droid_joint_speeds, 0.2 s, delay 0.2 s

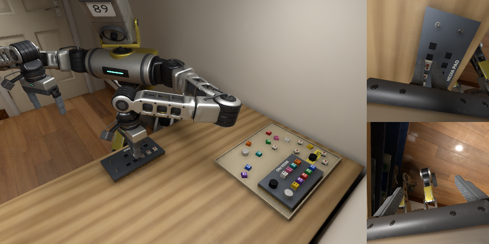R joints 102 52 -75 129 -68 104 -99, 306 -175 138, 0 0 -100, 0 -100 0, 110. L joints 86 55 -77 127 -86 100 42, 343 192 56, 0 1 -100, -50 -86 0, 14. Torso joints 271. Base. Camera 775 509 563, -76 -26 -59, -32 95 0

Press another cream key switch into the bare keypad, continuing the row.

[0.00, 0.00, 0.00, 0.00, 0.00, 0.00, 0.00, 0.00, 0.00, -0.02, -0.01, 0.00, -0.01, 0.01, -0.03, 0.93, 0.000, 0.000, 0.000, 0.00]
